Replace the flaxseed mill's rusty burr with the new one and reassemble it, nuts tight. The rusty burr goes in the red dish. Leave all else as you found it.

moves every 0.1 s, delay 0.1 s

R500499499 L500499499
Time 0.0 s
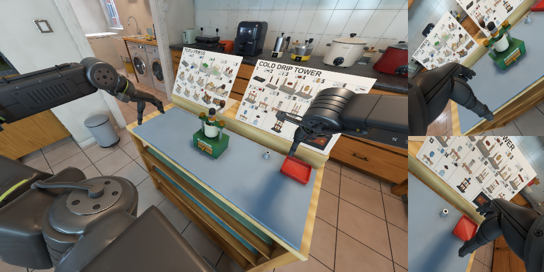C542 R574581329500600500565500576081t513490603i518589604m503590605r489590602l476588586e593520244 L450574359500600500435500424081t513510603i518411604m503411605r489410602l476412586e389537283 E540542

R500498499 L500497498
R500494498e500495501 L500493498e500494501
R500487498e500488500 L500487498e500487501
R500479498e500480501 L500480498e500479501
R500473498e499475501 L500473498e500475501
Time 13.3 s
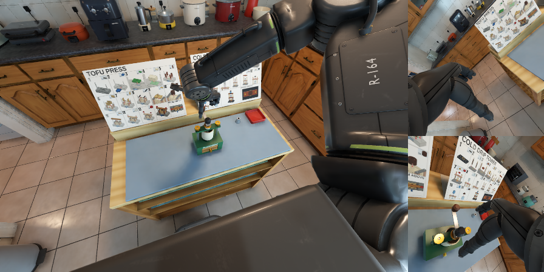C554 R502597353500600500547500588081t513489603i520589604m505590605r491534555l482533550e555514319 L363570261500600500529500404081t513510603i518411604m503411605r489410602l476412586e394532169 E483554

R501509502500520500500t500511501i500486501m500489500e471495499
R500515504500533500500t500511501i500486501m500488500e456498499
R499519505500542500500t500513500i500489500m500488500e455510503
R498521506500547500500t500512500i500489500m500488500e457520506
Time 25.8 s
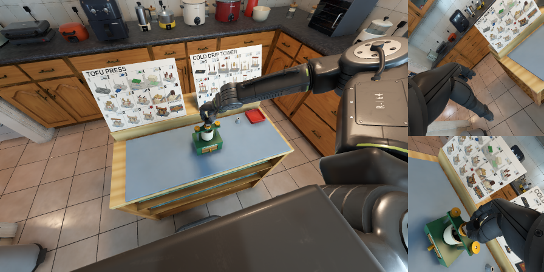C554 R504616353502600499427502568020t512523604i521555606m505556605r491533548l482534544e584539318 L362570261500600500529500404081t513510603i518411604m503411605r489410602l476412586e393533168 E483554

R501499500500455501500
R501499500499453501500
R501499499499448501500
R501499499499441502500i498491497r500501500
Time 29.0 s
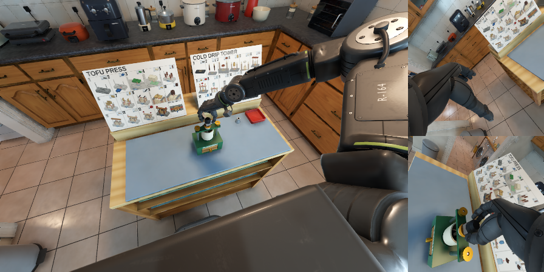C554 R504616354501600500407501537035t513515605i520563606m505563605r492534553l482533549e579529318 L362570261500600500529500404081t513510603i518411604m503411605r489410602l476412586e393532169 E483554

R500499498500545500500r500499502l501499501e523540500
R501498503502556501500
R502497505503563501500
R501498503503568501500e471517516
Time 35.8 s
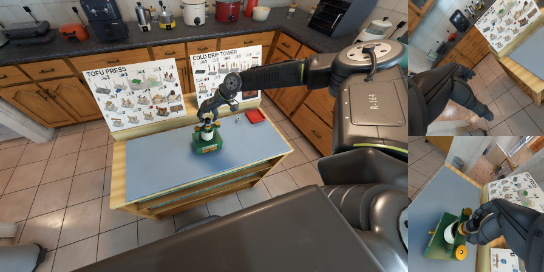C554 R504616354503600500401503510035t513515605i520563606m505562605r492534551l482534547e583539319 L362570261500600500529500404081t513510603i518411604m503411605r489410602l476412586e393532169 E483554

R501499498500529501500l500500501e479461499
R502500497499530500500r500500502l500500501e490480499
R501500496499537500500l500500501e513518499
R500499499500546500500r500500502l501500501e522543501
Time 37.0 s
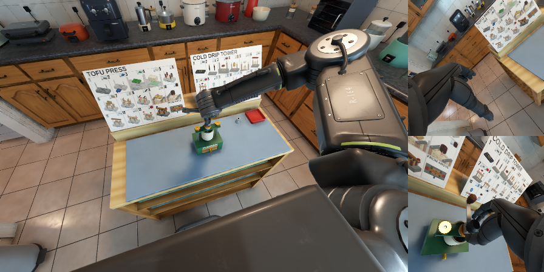C554 R504616354499600499527502596036t512515605i520563606m506563605r492534555l482533550e565537325 L363570261500600500529500404081t513510603i518411604m503411605r489410602l476412586e394532169 E483554

R502498500500570498500e422470492
R502498499500570499500e429479488
R500497500500556499500e446488489
R499497499501534500500
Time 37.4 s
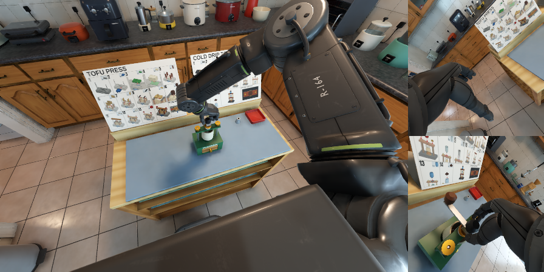C554 R504616354500600499588500547036t512515605i520563606m506563605r492534555l482532550e540526324 L363570261500600500529500404081t513510603i518411604m503411605r489410602l476412586e394532169 E483554

R500497499500515500500
R501499499
hold
hold
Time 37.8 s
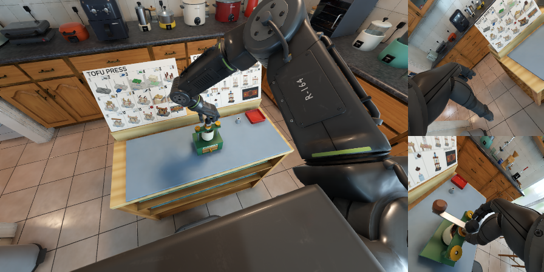C554 R504616354500600500598500518036t512515605i520563606m506563605r492534555l482532550e533525322 L363570261500600500529500404081t513510603i518411604m503411605r489410602l476412586e394532169 E483554

R501500499500499500500t500504500i500496500m500496500
R501501499t500506500i500494500m500495500
R502501499500498500500i500494500m500495500
R502500500t500505500i500494500m500495500
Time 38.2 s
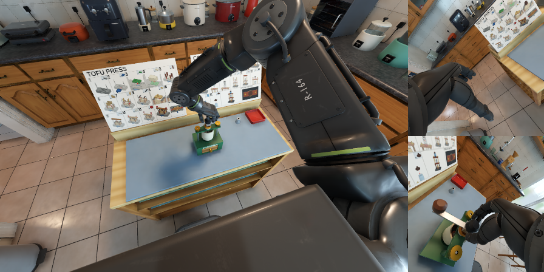C554 R504616354500600500598500519030t512518605i520560606m506560605r492534555l482532550e533525322 L363570261500600500529500404081t513510603i518411604m503411605r489410602l476412586e394532169 E483554

R502499500500498500500t500505500m500495500
R501499500500497500500t500505500i500499500m500495500
R501500499500493500500t501504499i500497499m500499499
R501500499500485500500t501509497i499494498m499496498r500500499l501501498
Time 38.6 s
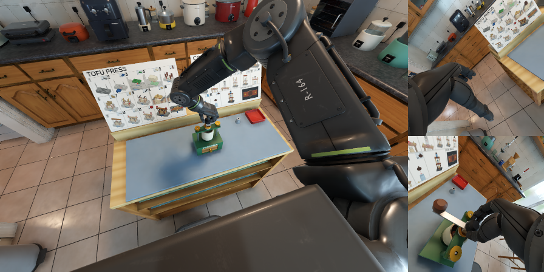C554 R504616354500600500598500521023t512521605i520557606m506556606r492534555l482532550e533525322 L363570261500600500529500404081t513510603i518411604m503411605r489410602l476412586e394532169 E483554

R501500499500468500500t501515495i499490497m499493497r500500497
R501499500500450500500t501515495e523486498
R502499499500437500500t500510497i499494498m500496498l500500498
R502499498499432501500t500512497i499494499m500495498r500500498e553498504
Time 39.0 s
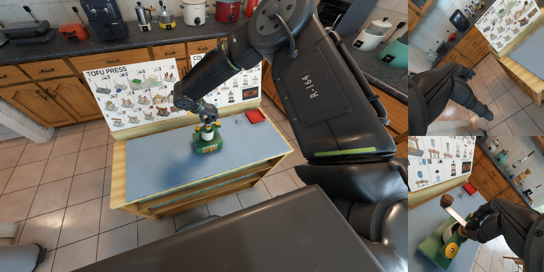C554 R504616354501600500587500550020t513522604i520555605m505556605r492534553l482533549e536522321 L363570261500600500529500404081t513510603i518411604m503411605r489410602l476412586e394532169 E483554

R501499498499430501500t500514496r500500498l500500498e572514507
R501499498499430501500t499515496i499493498m500494498r500500498l501500498e588532506
R501499499500430501500i499491497r500500498e592543499
R501499499501430502500t499513496r500500498l500500498e587549491
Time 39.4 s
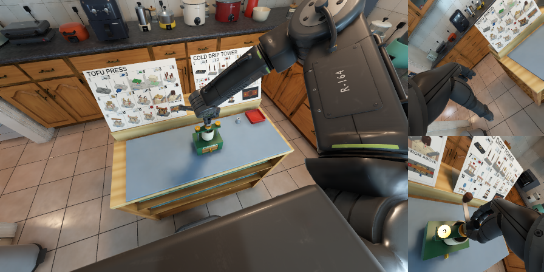C554 R504616354501600498525501597020t514523604i520555606m505556605r492534551l482533546e556524323 L363570261500600500529500404081t513510603i518411604m503411605r489410602l476412586e394532169 E483554

R502499499501430502500r500500498e577547484
R502499499500432501500e560535482
R503499499500438501500i498493498r500501498l500501499
R502499499500446502500
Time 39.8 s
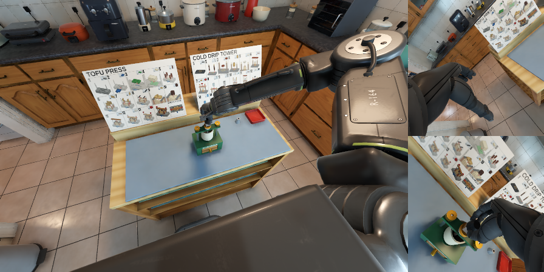C554 R503616353502600499448502585019t512524604i521555605m505557605r492534549l482533544e582539319 L362570261500600500529500404081t513510603i518411604m503411605r489410602l476412586e393533168 E483554

R502499500500452502500e504495497
R501498501500454502500e504515500
R501499501500453501500i499492498m501492497r500501499l500501499
R502499501499450502500
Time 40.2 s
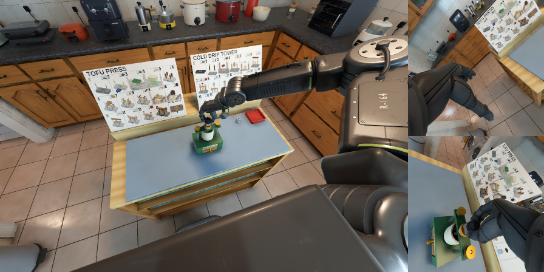C554 R504616353502600500409502540020t513523604i520555605m505556605r492535548l482534544e586539317 L363570261500600500529500404081t513510603i518411604m503411605r489410602l476412586e394532169 E483554

R502499500499443502500
R501498500498437502500e473528514
R501498499498432502500
R500498499498432501500e448511520
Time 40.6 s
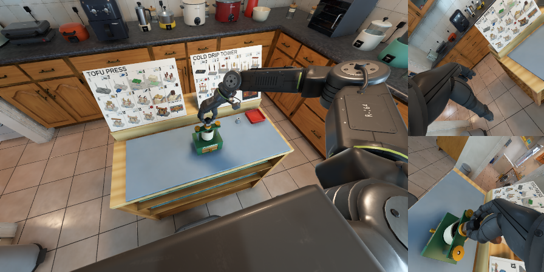C554 R504616354502600501402502479020t513523604i520555605m506556605r492535547l482535543e583551320 L363570261500600500529500404081t513510603i518411604m503411605r489410602l476412586e394533169 E483554

R500498499499440501500e449501517
R500499498499449501500t498513497r499501500e446483515 Le499501501
R500499497499456500500e440461511
R501498499499467500500e443455506
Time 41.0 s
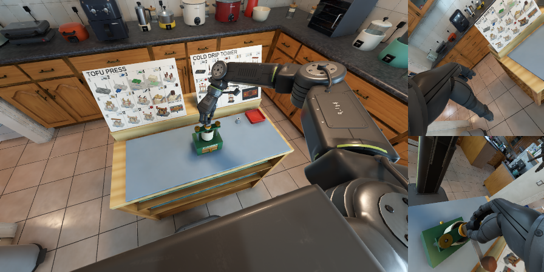C554 R504616354500600500440500420020t513523604i520555605m506556605r492536547l482535543e567552325 L363570261500600500529500404081t513510603i518411604m503411605r489410602l476412586e394532168 E483554

Rt500515496i499495499m500495499
hold
hold
hold
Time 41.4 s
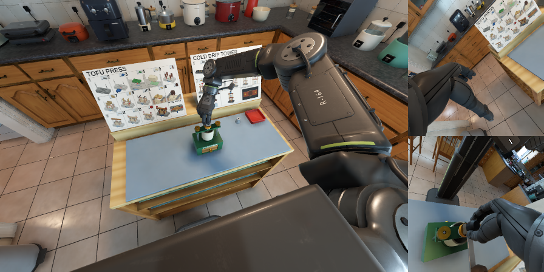C554 R504616354500600500465500406020t512522605i520554605m506556605r491536547l481535543e554541327 L363570261500600500529500404081t513510603i518411604m503411605r489410602l476412586e394533169 E483554

hold
Rt499510497i499495498m500496498
hold
R500498499
Rt499512497m500495498
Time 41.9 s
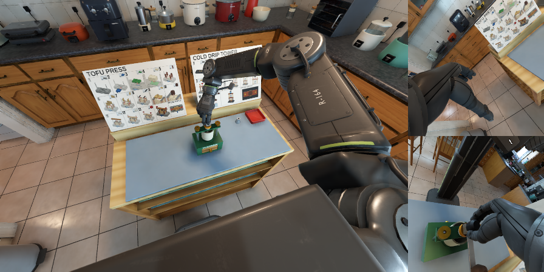C554 R504616354500600500465500406020t512522604i520555605m506556605r491536547l481535543e553541327 L363570261500600500529500404081t513510603i518411604m503411605r489410602l476412586e393533168 E483554

Rt499513497i499494499m499494498
Rt499515496i499493498m499493498
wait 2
Rt500510497i499495498m500495498
R500498499500503500500t500503500i500499500m500499500
R500498499500509500500t500499500i500501500m500501500e510505500
R500498499500519500500t500499500i500502500m500502500
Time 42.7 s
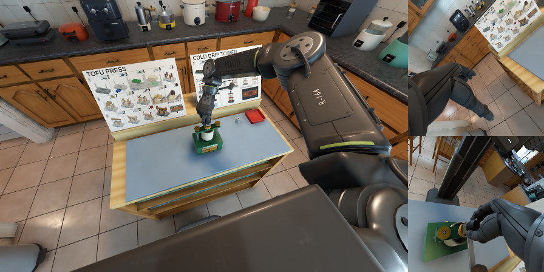C554 R504616354500600499464500407021t513522605i521555605m505556605r491536547l481535543e553541327 L363570261500600500529500404081t513510603i518411604m503411605r489410602l476412586e394533168 E483554

R501500499501536500500t500499500i500502500m500502500e542510495
R501500499501552500500t500498500i500502500m500503500e559516490
R502500499501563500500t500495500i500507500m500506500r500500501l500500501e568518484
R503498500500568501500t500494500m500504500r500499504l500498502
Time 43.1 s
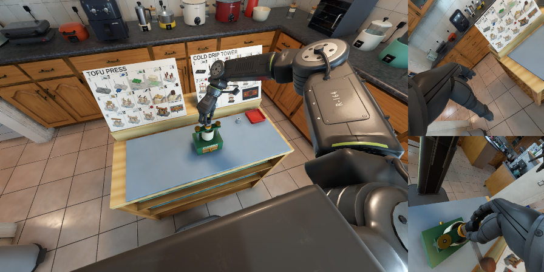C554 R504616354502600500429501430027t512519605i521558605m505559605r491536547l481535543e565543326 L363570261500600500529500404081t513510603i518411604m503411605r489410602l476412586e394533168 E483554

R502498499500570501500t500496500i499504500m500503500r501497504l501498505
R501498499501568501500t500499500r500499504l500499503e532476483
R499499498501557502500r500500503l500500502
R498498498501543503500r500500503l500500501
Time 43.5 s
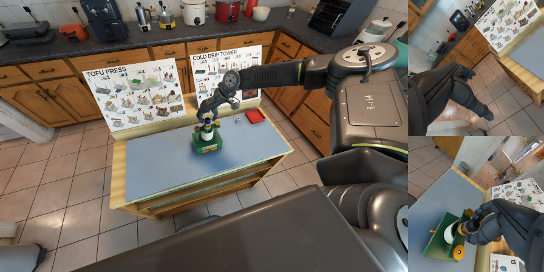C554 R504616354503600500400503502036t512515605i520563605m505563605r492534551l482534547e581542320 L362570261500600500529500404081t513510603i518411604m503411605r489410602l476412586e393533169 E483554

R499499498501533502500r500500502
R501499498500529501500r500500502l501500501e480461498
R502500497499530500500l500500501e491480498
R501500496499537500500l500500501e513518499
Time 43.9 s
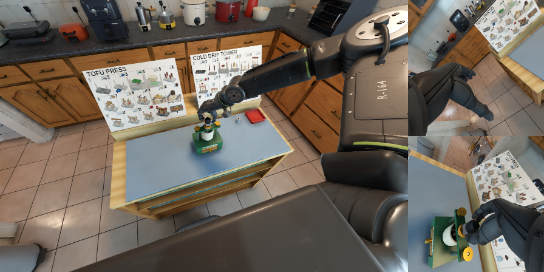C554 R504616354501600500409501541035t512515605i520563605m505563605r492534554l482533548e579529318 L363570261500600500529500404081t513510603i518411604m503411605r489410602l476412586e393533169 E483554

R501499499500546500500r500499501l500500501e522542501
R502498503502557501500
R503497505503564501500l501500501
R501497503503568501500e469515516
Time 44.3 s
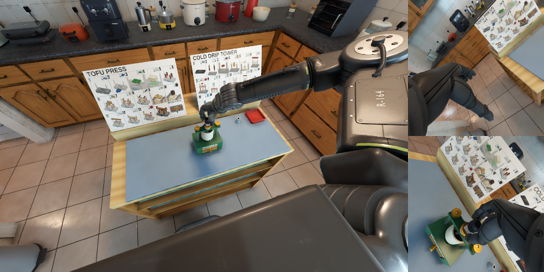C554 R503616353501600498442502582035t512515605i520563605m505563605r492534555l482533549e583537318 L362570261500600500529500404081t513510603i518411604m503411605r489410602l476412586e393533169 E483554

R499498501502569500500e452501519
R499499499501569499500e436485518
R500500498501570499500l500499501e426471513
R501499499501570498500e418464506
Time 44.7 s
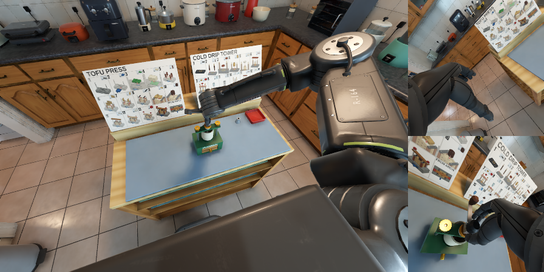C554 R503616354499600499517501598035t512515605i520563605m505563605r492533555l482533550e571539324 L363570261500600500529500404081t513510603i518411604m503411605r489410602l476412586e393533169 E483554

R502498499501570498500e417463498
R502497499500570498500e422470492
R502497499500570499500e429479488
R500497499500556499500e446489489
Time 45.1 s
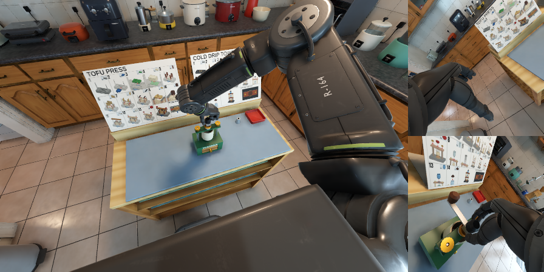C554 R504616354500600500583500556035t512515605i520563605m505563605r492533555l482532550e546528325 L363570261500600500529500404081t513510603i518411604m503411605r489410602l476412586e394533169 E483554

R499497500500535500500
R499498499500515500500
hold
R502500499
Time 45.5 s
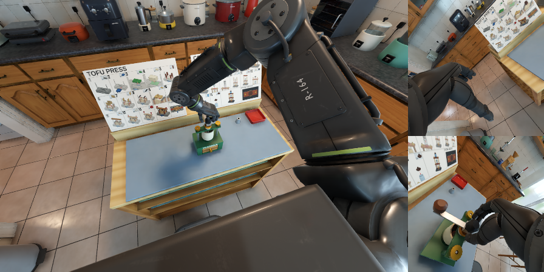C554 R504615354500600500598500519035t512515605i520563605m505563605r492533555l482532550e533525322 L363570261500600500529500404081t513510603i518411604m503411605r489410602l476412586e394533169 E483554

hold
hold
hold
R502500500
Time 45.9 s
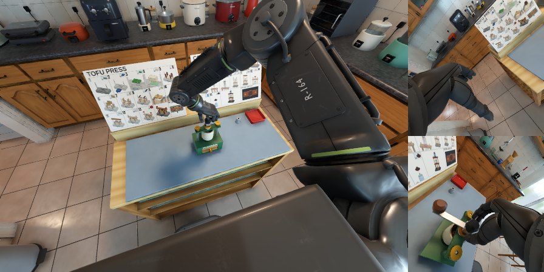C554 R504615354500600500598500518035t512515605i520563605m505563605r492533555l482532550e533525322 L363570261500600500529500404081t513510603i518411604m503411605r489410602l476412586e394533169 E483554

R502501499
hold
R502500499
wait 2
Rt500504500i500496500m500496500
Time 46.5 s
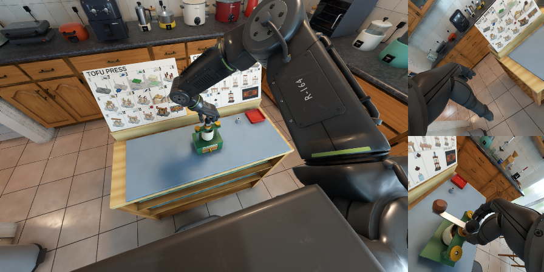C554 R504616354500600500598500519035t512515605i520563605m505563605r492533555l482532550e533525322 L363570261500600500529500404081t513510603i518411604m503411605r489410602l476412586e394533169 E483554

R501500499500499500500t500506500i500495500m500495500
Rt500506500i500495500m500495500
R501500499500498500500t500506500i500495500m500494500
R501499500500498500500t500505500i500495500m500494500
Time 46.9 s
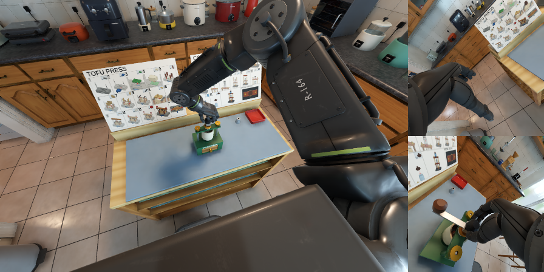C554 R504616354500600500598500519025t512521605i520558605m505558606r492533555l482532550e533525322 L363570261500600500529500404081t513510603i518411604m503411605r489410602l476412586e394533169 E483554

R502499500500497500500t500501500i500499500m500494500
R501499500500493500500t500504499i500497499m500498499
R501500499500485500500t501511497i500495499m500496498r500501498l500501498
R501500499500467500500t501515496i499493498m500495497r500500497l501500498
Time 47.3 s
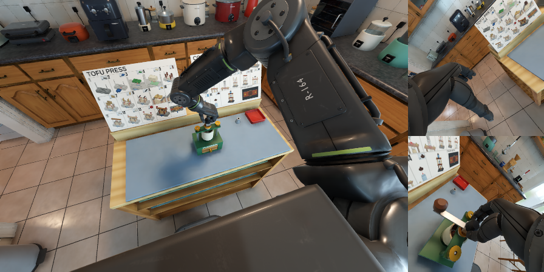C554 R504616354500600500597500525022t512521605i520556606m505555606r492533555l482532550e533525322 L363570261500600500529500404081t513510603i518411604m503411605r489410602l476412586e394533169 E483554

R502499500500450500500t501512497i499494499m500495498l501500498e522486498
R502499500500437500500t501513497i499492498m500494498r500500498l501500498
R502499499499432501500t502515496m500493498r500500498e553496503
R501500499499430501500t502517495i499492498m500493497r500500498l500500498e572514507
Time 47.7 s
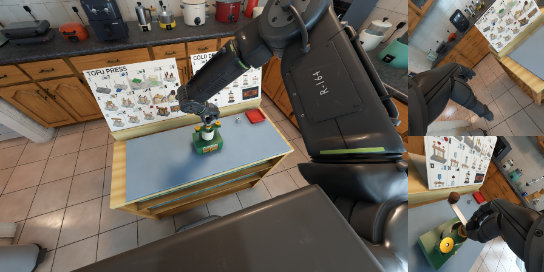C554 R504616354501600500569499573020t512522605i520555606m505555605r492534552l483533548e539521321 L363570261500600500529500404081t513510603i518411604m503411605r489410602l476412586e394533169 E483554

R500500499499430501500r500500498l500500498e588533507
R500499499500430501500r500500498e591544500
R501499499500431502500i499491497r500500498l500500498e587548491
R501499499501431502500e577546484
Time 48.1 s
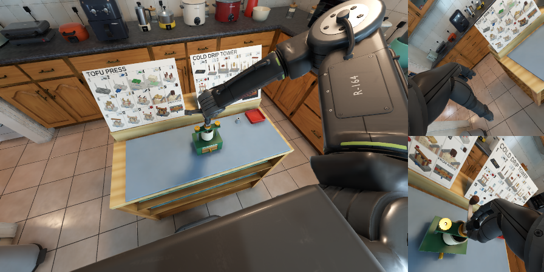C554 R503616354501600498495502600020t512523605i520556606m505555605r492533550l482533545e563528323 L363570261500600500529500404081t513510603i518411604m503411605r489410602l476412586e393533169 E483554

R502499499500432501500e559534482
R502499499501438501500m500492497r500501499l500501499
R501499499500446502500
R501499499500452502500e505498497
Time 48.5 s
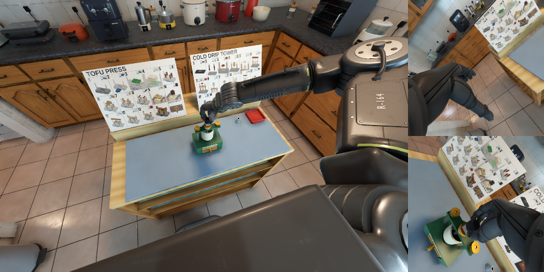C554 R504616353502600499427502569020t512524604i520556605m505556605r492534549l482533544e584539318 L362570261500600500529500404081t513510603i518411604m503411605r489410602l476412586e393533168 E483554

R501499500500454502500e504514500
R501499500500453501500r500501499l500501499
R501499500500450501500
R501499499499443501500
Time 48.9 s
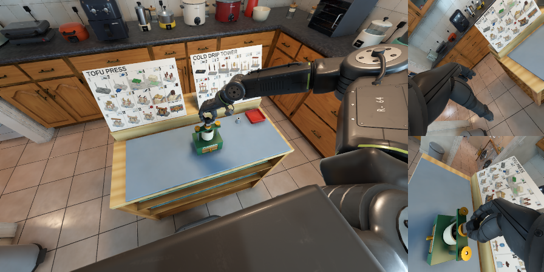C554 R504616354502600500402502521020t512523604i520556605m505556605r492535548l482534543e586542317 L363570261500600500529500404081t513510603i518411604m503411605r489410602l476412586e394533169 E483554

R501499499499436502500
R501498499499431502500r499501499e460522518
R501497499499432502500
R500497498499441501500e449499517
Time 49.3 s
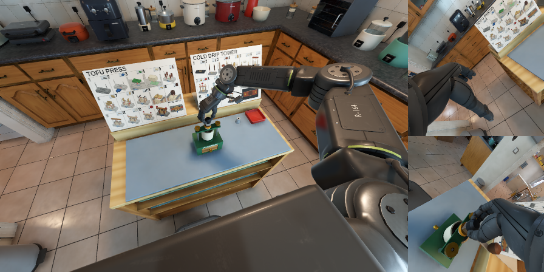C554 R504615354501600500413501451020t512524604i520556605m505556605r492535547l482535543e580552321 L363570261500600500529500404081t513510603i518411604m503411605r489410602l476412586e394533169 E483554

R500497497499450500500e448482514 Le500495500
R500498497500457500500e441458511
R501498499501467500500t504516496e442451506
R502497501502480499500
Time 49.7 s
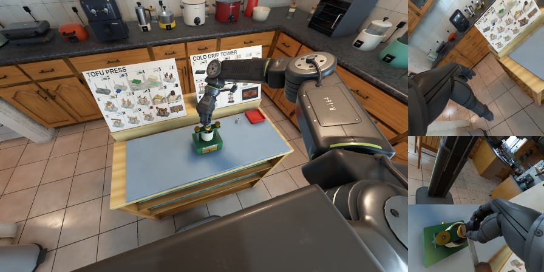C554 R503616353499600498455498411020t512521605i520554605m505553605r491536547l482535543e562549326 L363570261500600500529500404081t513510603i518411604m503411605r489410602l476412586e393532168 E483554

Rt504518495i499494499m500496499
R503498500
hold
Rt501517495i498491498m500494498
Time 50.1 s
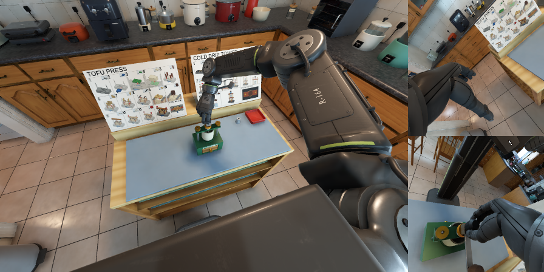C554 R504615354500600500466500406020t514522605i520556606m505554605r491536547l482535543e553540327 L363570261500600500529500404081t513510603i518411604m503411605r489410602l476412586e394532169 E483554

hold
hold
R502489499e495488498
R503478499500501500500e495478496
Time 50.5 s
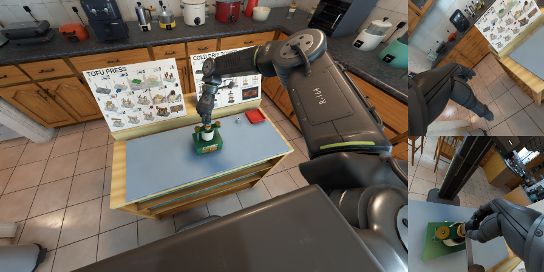C554 R504615354500600500466500406020t513523605i520556606m505555606r491536547l482535543e553539327 L363570261500600500529500404081t513510603i518411604m503411605r489410602l476412586e394532168 E483554

R513466498500504500500
R526463495500509500500
R548472492500517500500e564487486
R566486488499524500500e587504479
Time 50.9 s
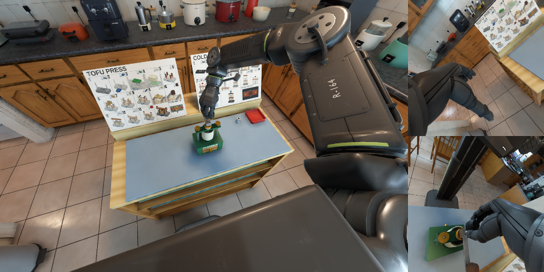C554 R509604353501600500460501408020t513523605i520556606m505555606r491536547l482535543e556531325 L363570261500600500529500404081t513510603i518411604m503411605r489410602l476412586e394532168 E483554

R579497487499529501500e600520469
R583502486500531501500e597530460
R582509486500533500500e588530450
R579517486500536499500e577534444
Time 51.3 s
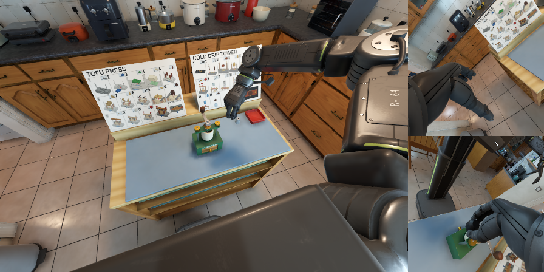C554 R533603349500600500433500426020t513523605i520556606m505555606r491536547l482535543e586534316 L362570261500600500529500404081t513510603i518411604m503411605r489410602l476412586e393532168 E483554

R572531487499538499500e562535445
R563545489499540500500e549537449
R549560491499539500500e533532460
R535571494500537500500e520528471 Le500501499
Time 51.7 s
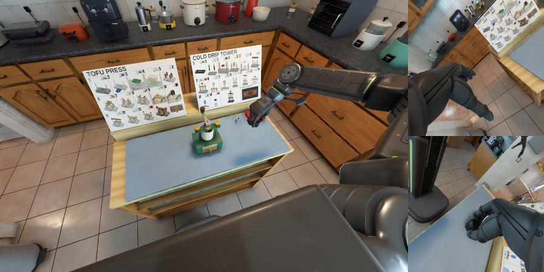C554 R556614345500600500408500462020t513523605i520556606m505555606r491536547l482535543e609546298 L362570261500600500529500404081t513510603i518411604m503411605r489410602l476412586e393533169 E483554

R520577496501535499500e508524486
R509580498501532499500
R503578498501530499500
R501574498501526500500
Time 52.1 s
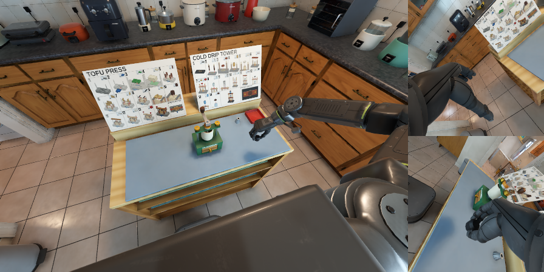C554 R563639344500600499400500501020t513523605i520556606m505555606r491536547l482535543e613554292 L362570261500600500529500404081t513510603i518411604m503411605r489410602l476412586e393533169 E483554

R501564499501518500500e489527510
R500552499
R499538499
R499526499
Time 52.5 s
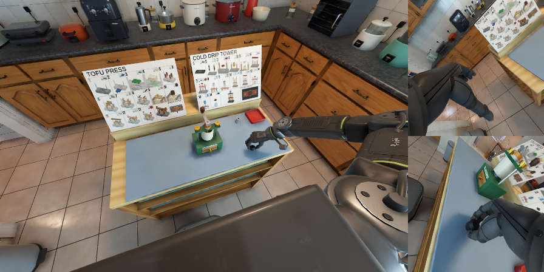C554 R564660344500600499402500521020t513523605i520556606m505555606r491536547l482535543e610563295 L362570261500600500529500404081t513510603i518411604m503411605r489410602l476412586e393533169 E483554

R499514498
hold
hold
R500500499501501500500
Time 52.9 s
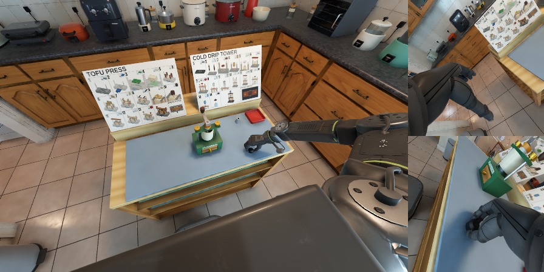C554 R563665344500600499402500521020t513523605i520556606m505555606r491536547l482535543e608567297 L362570261500600500529500404081t513510603i518411604m503411605r489410602l476412586e393533169 E483554

hold
hold
hold
Rt501508498i499495498m500496498
R500499500t500501500i500500501m500499500
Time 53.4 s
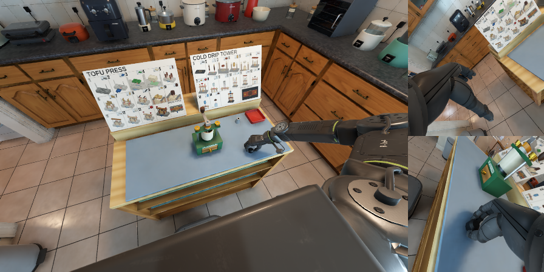C554 R563665344500600500402500522020t513523605i520556606m505555606r491536547l482535543e608567297 L362570261500600500529500404081t513510603i518411604m503411605r489410602l476412586e393533169 E483554

Rt500499500i500501500m500501500e501502498
Rt500499500i500502500m500502500
Rt500498500i500502500m500503500
Rt500498500i500503500m500503500
